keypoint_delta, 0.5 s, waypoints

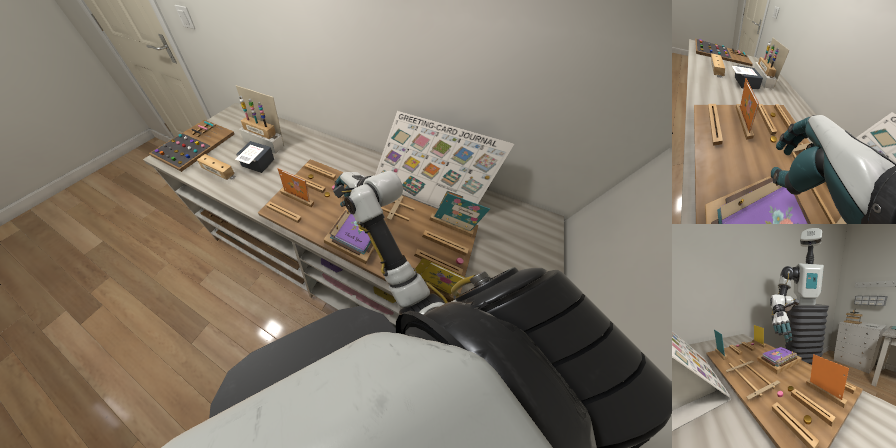R 16 554 490, -29 95 11, -26 -19 95, 26, tips 15 26 124, 24 67 125, 6 67 125, -10 40 66, -21 39 60. Base. Head -25 55. Camera 733, 0 82 57, 100 0 0

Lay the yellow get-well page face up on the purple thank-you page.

R499500501501502496498500505t500501500i500500500m500500500r500500500l500500500 B494499455
